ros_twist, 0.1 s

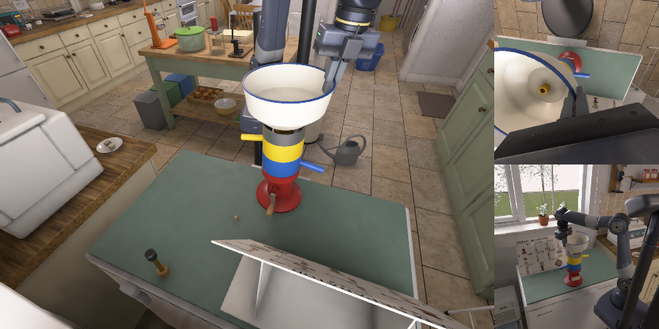R 471 171 399, 2 -13 -99, -15 98 -13, 3. Base. Camera 991 58 645, -71 -12 -69, -12 99 -5

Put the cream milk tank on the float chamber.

twist: {linear: {x: 0.000, y: 0.002, z: -0.015}, angular: {x: 0.00, y: 0.00, z: 0.00}}
gripper: {position: 0.000}
cmd_vel: {linear: {x: 0.000, y: 0.000}, angular: {z: 0.00}}
